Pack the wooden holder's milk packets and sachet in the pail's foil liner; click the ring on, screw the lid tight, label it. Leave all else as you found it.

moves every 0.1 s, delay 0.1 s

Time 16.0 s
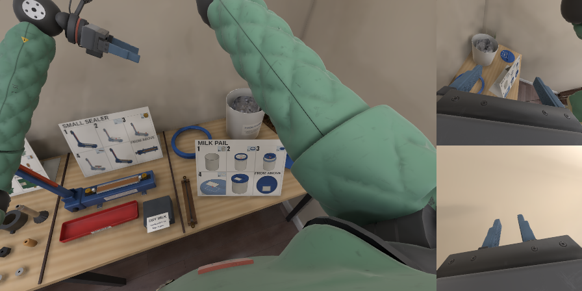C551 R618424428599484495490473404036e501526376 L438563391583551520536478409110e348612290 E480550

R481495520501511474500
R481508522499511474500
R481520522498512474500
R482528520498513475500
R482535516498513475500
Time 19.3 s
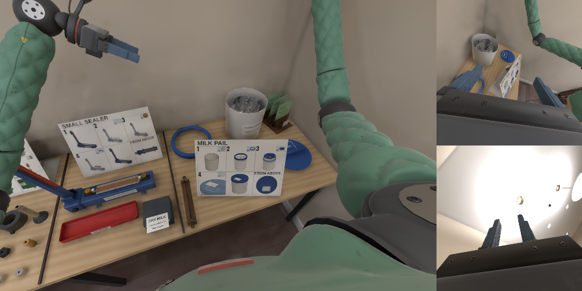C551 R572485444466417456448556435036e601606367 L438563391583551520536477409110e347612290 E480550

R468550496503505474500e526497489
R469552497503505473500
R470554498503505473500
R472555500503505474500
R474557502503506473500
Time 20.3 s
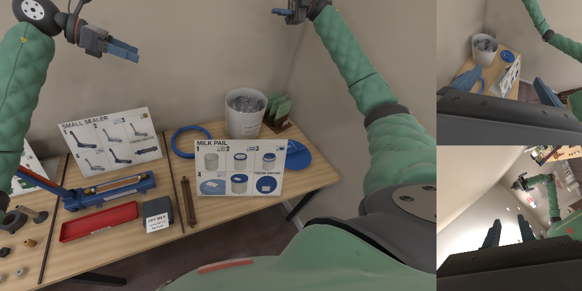C551 R545547448407488466509584446036e631598353 L437563391583551520536477409110e346612290 E480550

R495559516503509474500
R498559518503510475500
R502559520502510475500
R506558522502510475500
R510557525502511474500
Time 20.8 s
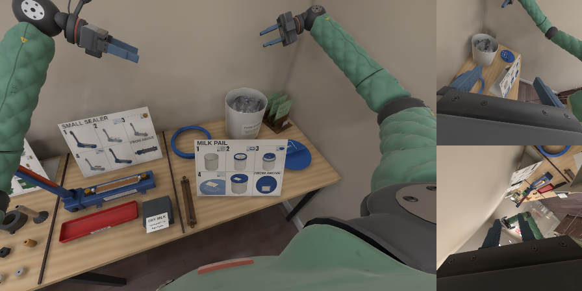C551 R544581459408533482538574445036e637591351 L437563391583551520536477409110e346612290 E480550

R513556525502512474500
R516553526502512476500
R519552526503512476500
R521550526503512476500
R524549526502512476500
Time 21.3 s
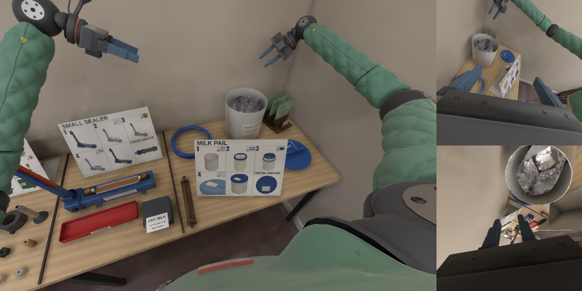C551 R553612474431572502555555437036e637587353 L437563391583552520536477409110e346612290 E480550

R526546526502512475500
R527544525503512475500
R527539522503510477500
R527536520502509478500
R528534519502509478500
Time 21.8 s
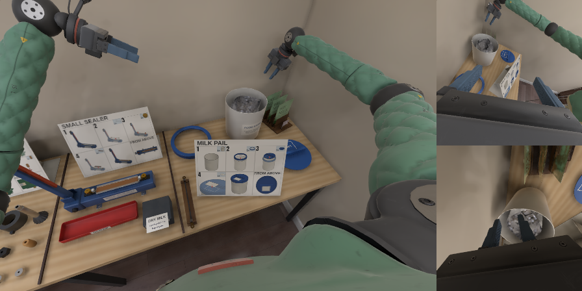C551 R568637488470594515560531426036e631585359 L437563391583552520536477409110e346612290 E480550

R528531517502509477500
R528529515502508477500
R528526514502507477500
R525520511501505480500
R520514507500504483500
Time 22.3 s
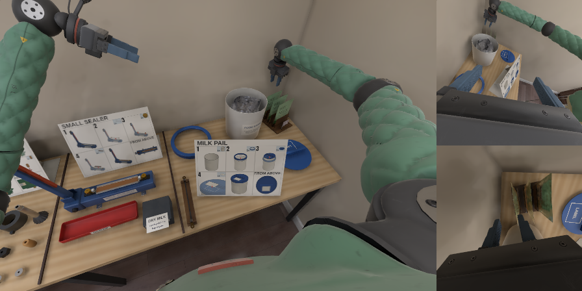C551 R584654497513597519557509419036e621585365 L437563391583552520536477409110e346612289 E480550

R513508504501503488500
R507504501501501493500
R504500499500500496500
hold
R499498498
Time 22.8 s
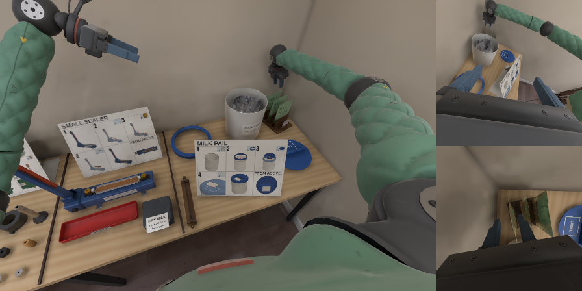C551 R590658500529594519556500417036e615585369 L437563390583552520536477409110e347612289 E480550

hold
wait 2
R499498499
R499498499
hold
hold
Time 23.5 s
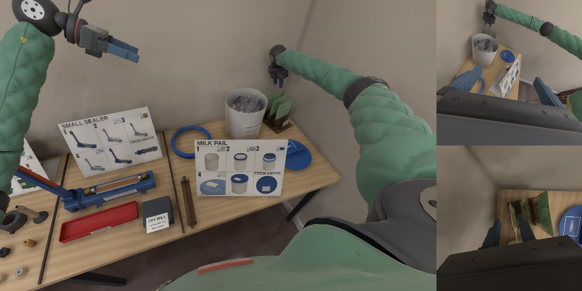C551 R590658500529594519556500417036e614585369 L437563391583551520536477409110e347612289 E480550

R502503497
R504510495500501500497
R505518495
R503523497501501500497
R501524498
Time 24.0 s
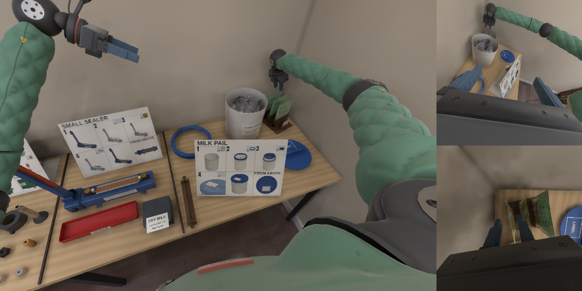C551 R592665499529594518555500416030e614587368 L437563391583551520536477409110e347612290 E480550

R499523498500500500497
R499517498
R499510498
R500503498
hold
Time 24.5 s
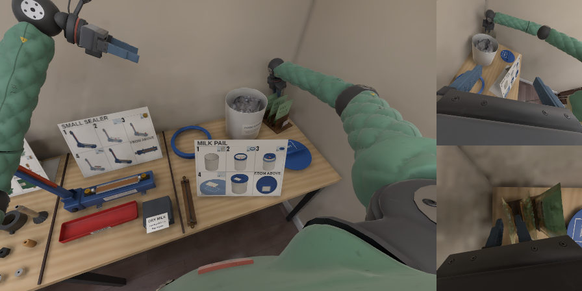C551 R592675499529594518554500416027e611592368 L437563390583551520536477409110e347612289 E480550

hold
R499497498500500500497
hold
hold
R499498498500500500497
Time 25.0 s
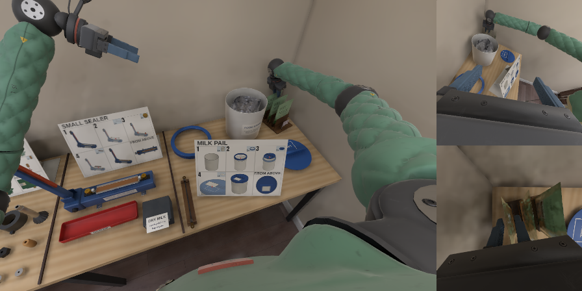C551 R592675499529594518554500416024e611592369 L437563391583551520536477409110e347612290 E480550

hold
R500497498501500500497
hold
R500497498500500500497
hold
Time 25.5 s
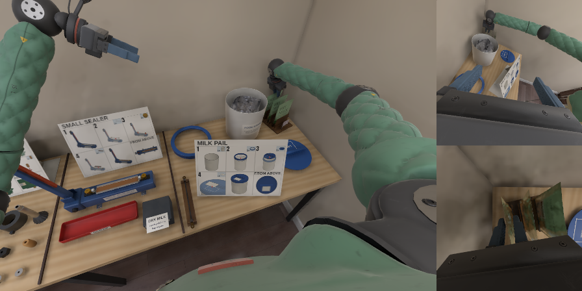C551 R592675499529594519554500416015e611592368 L437563390583551520536477409110e347612290 E480550

R499498498500500500497
hold
R499497498500500500497
R500497498
R500497498500500500497
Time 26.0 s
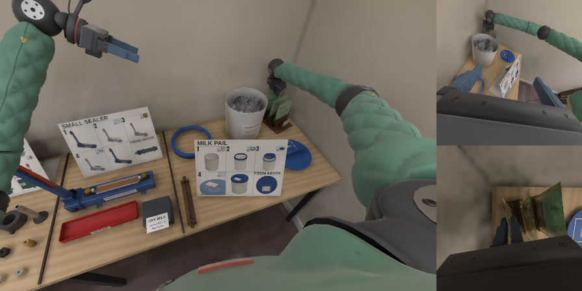C551 R592675499529594518555500416008e611592368 L437563391583551520536477409110e347612289 E480550

hold
hold
hold
hold
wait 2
R499489498
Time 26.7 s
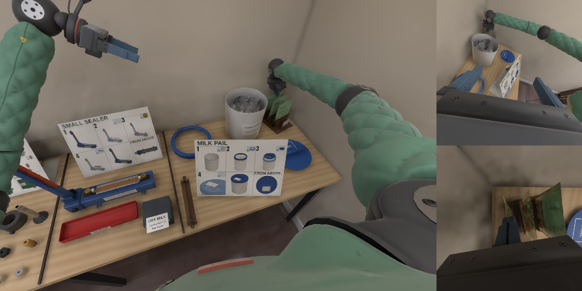C551 R592675499529594518555500416002e611592368 L437563391583551520536477409110e347612289 E480550

R499478498
R500466499
R500456498
R499448498
R500446498
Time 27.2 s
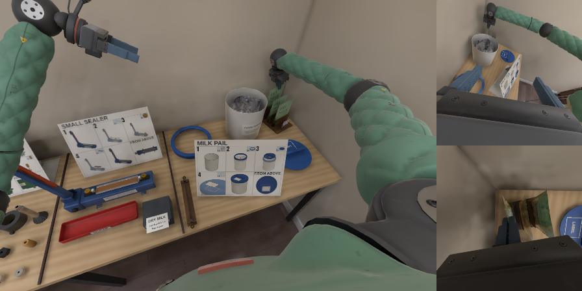C551 R592660499529594519555500416002e615587368 L437563390583551520536477409110e346612289 E480550

R499444499
R499446498
R499446498
R497446497
R490447493500501500500
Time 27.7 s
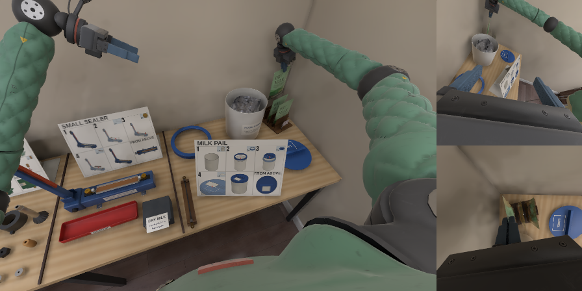C551 R592631499529594519555500416002e620576368 L437563391583551520536477409110e346612289 E480550

R481453487500502500500
R469464481500503500500
R460475476500503500500
R455487473500504500500
R455495473500504500500
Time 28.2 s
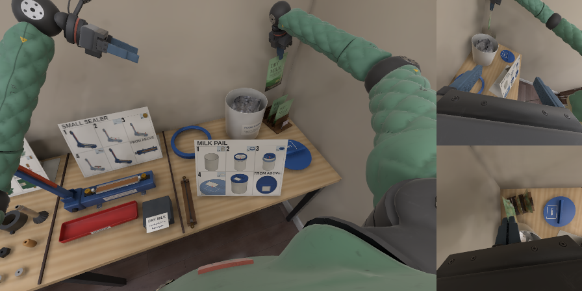C551 R577612490530594518551500414002e622569368 L437563391583551520536477409110e346612289 E480550

R453499472500504500500
R453499472500504500500
R453499472499504500500
R455498472499505500500
R459498474500504500500
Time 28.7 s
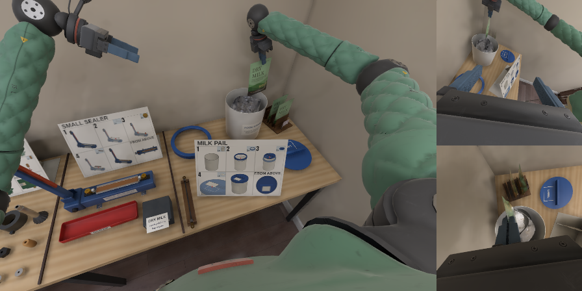C551 R552612476531594515544500410002e618572370 L437563391583551520536477409110e347612290 E480550

R464498477500503500500
R474498484
R482498489500502500500
R492498494
R498498497
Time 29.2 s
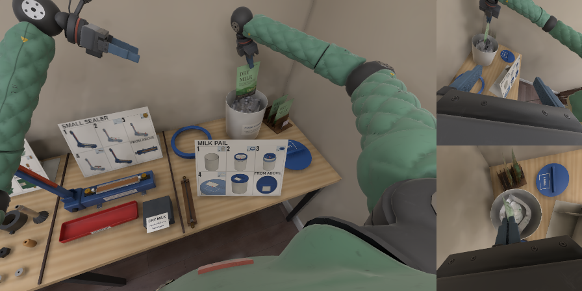C551 R538612468532594514540500408002e613575372 L438563391583551520536477409110e347612290 E480550

hold
hold
hold
hold
hold
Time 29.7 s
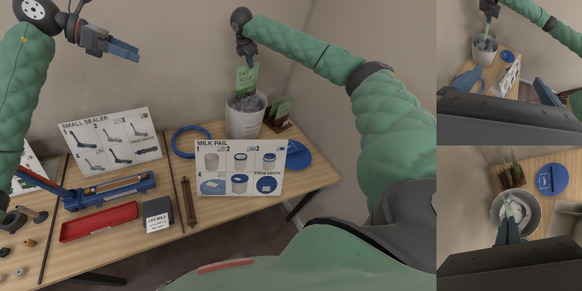C551 R538612468532594514540500408002e613575372 L438563391583552520536477409110e347612290 E480550

hold
hold
hold
hold
hold
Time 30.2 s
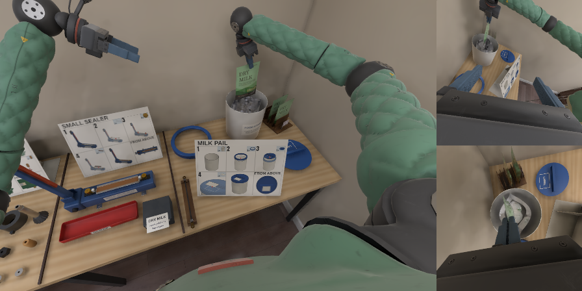C551 R538612468532594514540500408002e613575372 L438563391583551520536477409110e347612290 E480550

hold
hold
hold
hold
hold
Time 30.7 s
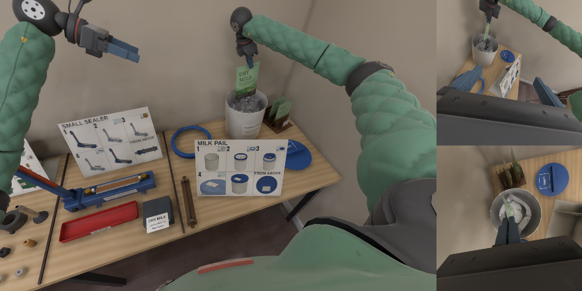C551 R538612468532594514540500408002e613575372 L438563391583551520536477409110e347612290 E480550

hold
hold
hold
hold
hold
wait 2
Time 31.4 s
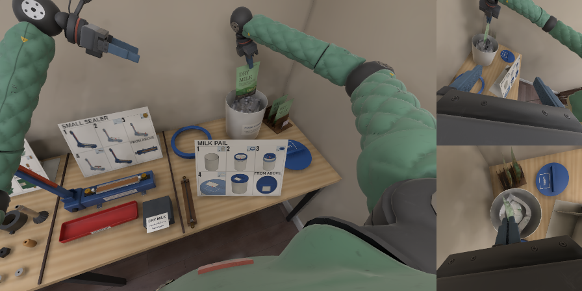C551 R538612468532594514540500408002e613575372 L438563391583551520536477409110e347612290 E480550

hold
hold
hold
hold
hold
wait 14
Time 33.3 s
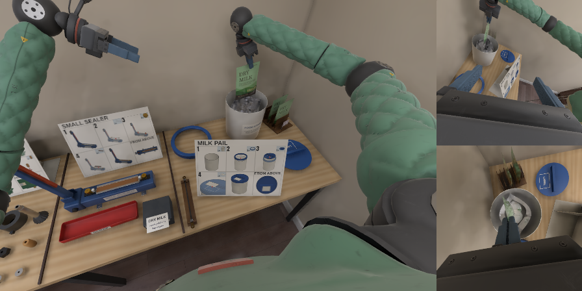C551 R538612468532594514540500408002e613575372 L438563391583551520536477409110e347612290 E480550

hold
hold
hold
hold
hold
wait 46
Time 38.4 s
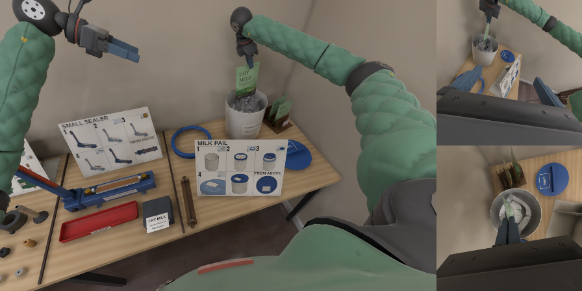C551 R538612468532594514540500408002e613575372 L438563391583551520536477409110e347612290 E480550

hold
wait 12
R499506499
R499516500
R499529500
R499538501500500501500
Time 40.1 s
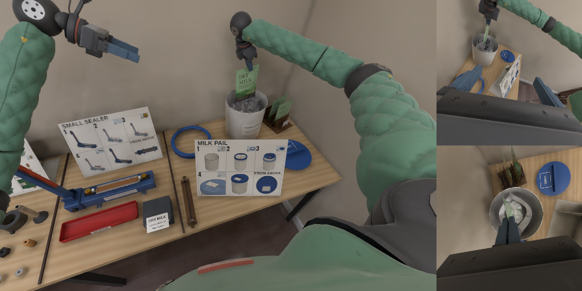C551 R538618468532594514540500408002e613577372 L438563391583551520536477409110e347612290 E480550

R498545502
R497547503
R497550504
R497548504e480518504
R497546504
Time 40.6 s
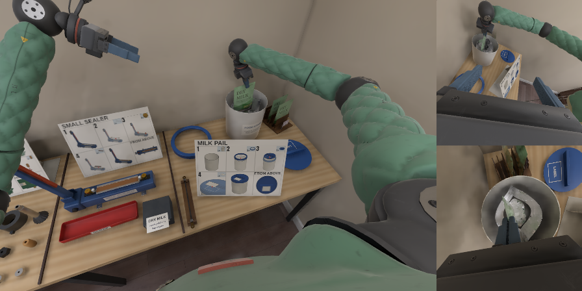C551 R537644471531594513540500408002e609586371 L438563391583552520536477409110e347612290 E480550

R497545503
R498542502
R498538501
R499532499
R500527499
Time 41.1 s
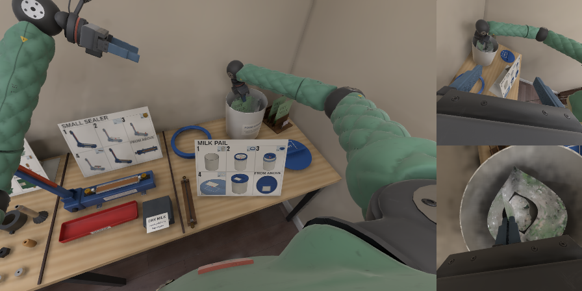C551 R536668473531594513540500408002e604595371 L438563391583552520536477409110e347612290 E480550

R499518501
R497508503
R496502504
R497500504500500500512
hold
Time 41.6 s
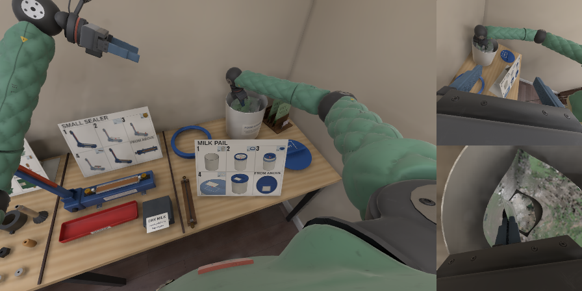C551 R535676475531594514540500408002e600599371 L438563391583551520536477409110e347612290 E480550

hold
hold
hold
hold
hold
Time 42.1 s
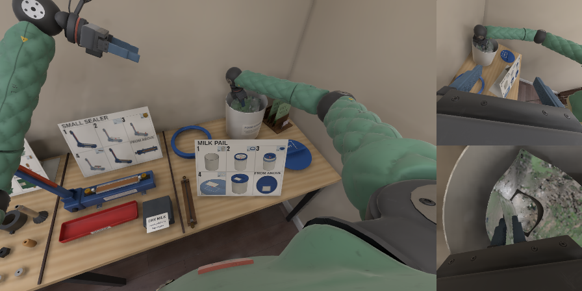C551 R535676475531594514540500408014e599599371 L438563391583552520536477409110e347612290 E480550

hold
hold
hold
hold
hold
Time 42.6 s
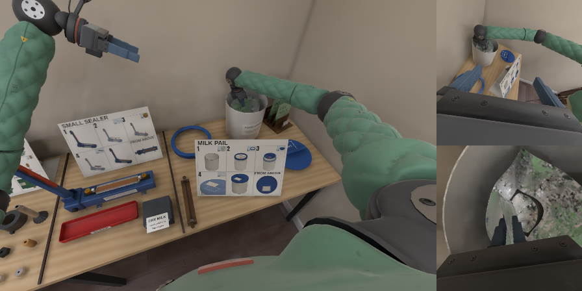C551 R535676475531594514540500408014e599599371 L438563391583551520536477409110e347612290 E480550

R499490499
R499480499
R499468498
R500459498
R502451499
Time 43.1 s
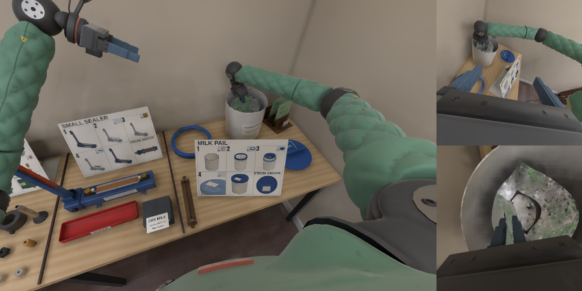C551 R535667475531594514540500408014e601596371 L438563391583551520536477409110e347612290 E480550

R505450500500500500522
R518456503500498500500
R533470505500497499500
R543485508500497500500
R548496509500497500500
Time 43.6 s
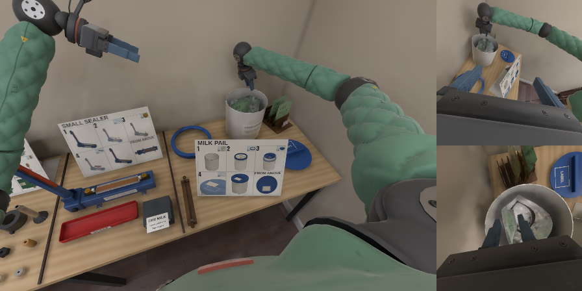C551 R546646478531594515543500410036e610587371 L438563391583551520536477409110e347612290 E480550

R548504509500496500500
R547507509500496500500
R547509509500496500500
R547509509500496500500
R547510509501496500500
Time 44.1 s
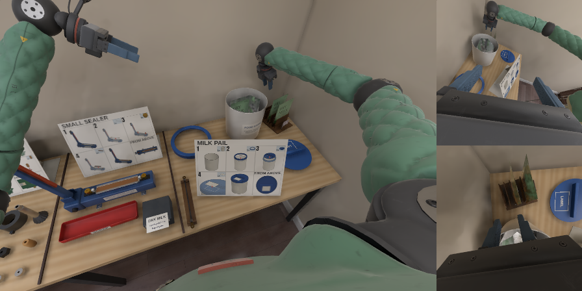C551 R572650483529594516549500413036e621585365 L437563391583552520536477409110e347612290 E480550

R547511509501497499500
R542510507500497499500
R535508506500497500500
R526505504e494501503
R515503502501499500500
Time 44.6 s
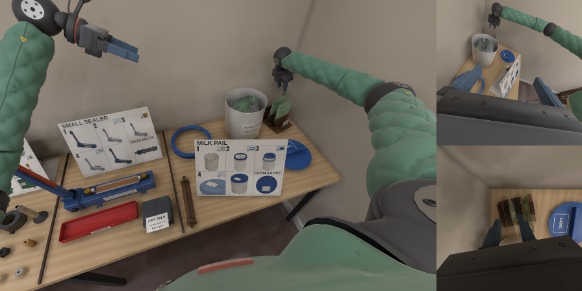C551 R595657488529594518554500416036e627585361 L437563391583552520536477409110e346612290 E480550

R506499500
hold
hold
hold
R499504499500500500497
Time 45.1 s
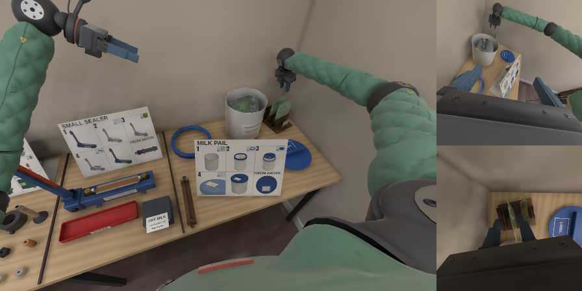C551 R597657489529594519554500416036e629584361 L437563391583551520536477409110e346612290 E480550

R499512499
R499519498
R499523498500500500497
R499525498
R499524498500500499497
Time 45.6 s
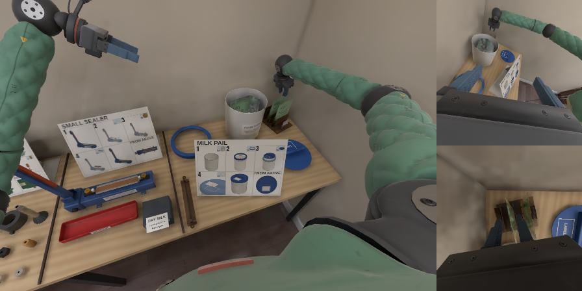C551 R597667489528594519554500416030e626588361 L437563391583552520536477409110e346612290 E480550

R499517498
R499510498
R500503498
hold
hold
